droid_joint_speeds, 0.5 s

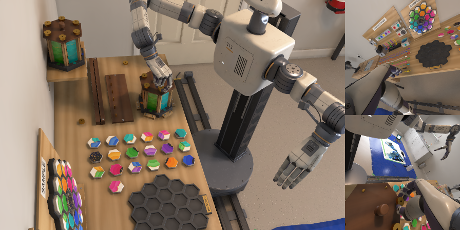R joints 107 55 -100 114 128 -61 -60, 434 -124 173, 12 7 -99, -31 95 3, 19, tips 16 31 124, 24 66 125, 6 64 124, -10 43 56, -22 42 51. L joints 89 93 -53 105 92 -89 13, 429 499 308, 0 0 -100, -100 0 0, 96, tips 15 12 123, 21 -106 124, 4 -106 125, -13 -107 122, -28 -104 102. Torso joints 625. Base. Camera 1175 665 1197, -49 -46 -74, -76 64 11

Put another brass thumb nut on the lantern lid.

[0.01, -0.01, -0.05, 0.00, 0.00, 0.04, -0.02, 0.97, 0.000, 0.000, 0.000, 0.000, 0.000, 0.000, 0.000, 0.000, 0.000, 0.000, 0.000, 0.000, 0.000, 0.000, 0.000, 0.00, 0.00, 0.00, 0.00, 0.00, 0.01, 0.00, 0.00, 0.000, 0.000, 0.000, 0.000, 0.000, 0.000, 0.000, 0.000, 0.000, 0.000, 0.000, 0.000, 0.000, 0.000, 0.000, 0.002, 0.000, 0.000, 0.000]
